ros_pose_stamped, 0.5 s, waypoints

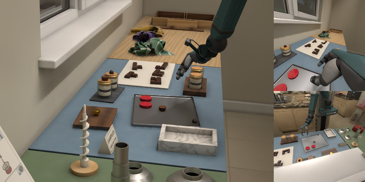R 371 -510 907, 54 -8 -84, -13 -99 1, 24, tips 15 19 125, 16 73 125, 6 43 74. Camera 643 1232 1439, -6 -94 -33, -100 5 4
pose: {position: {x: 0.3712, y: -0.5098, z: 0.9070}, orientation: {x: 0.956, y: -0.063, z: 0.284, w: 0.023}}
gripper: {position: 0.0240}
thumb: {thumb_x: 0.0151, thumb_y: 0.0192, thumb_z: 0.1249}
index: {index_x: 0.0156, index_y: 0.0732, index_z: 0.1249}
middle: {middle_x: 0.0065, middle_y: 0.0433, middle_z: 0.0741}

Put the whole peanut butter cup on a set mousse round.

pose: {position: {x: 0.4179, y: -0.4230, z: 0.8415}, orientation: {x: 0.958, y: 0.002, z: 0.288, w: 0.001}}
gripper: {position: 0.0241}
thumb: {thumb_x: 0.0151, thumb_y: 0.0191, thumb_z: 0.1251}
index: {index_x: 0.0156, index_y: 0.0739, index_z: 0.1249}
middle: {middle_x: 0.0064, middle_y: 0.0432, middle_z: 0.0737}
